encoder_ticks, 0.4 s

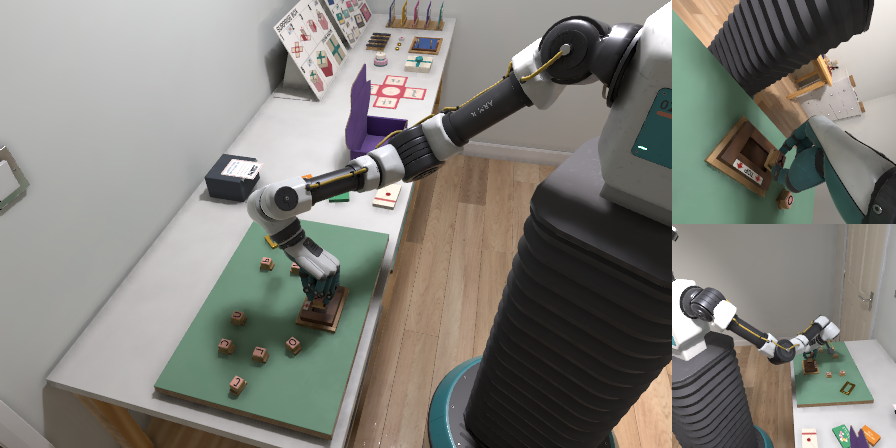R joints 21 39 73 77 -107 -128, 412 -402 85, 28 16 -95, -49 87 0, 9, tips 15 30 124, 16 62 126, 7 45 63, -10 43 56, -22 42 51. Torso joints 438. Base. Camera 778 71 847, -49 -54 -68, -72 70 -4
2287,2495,2876,2925,833,591,9,15,30,124,16,62,126,7,45,63,-10,43,56,-22,42,51,438,0,0,2048

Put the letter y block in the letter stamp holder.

2282,2498,2872,2933,841,582,0,17,42,121,17,51,123,7,45,63,-10,43,56,-22,42,51,438,0,0,2048
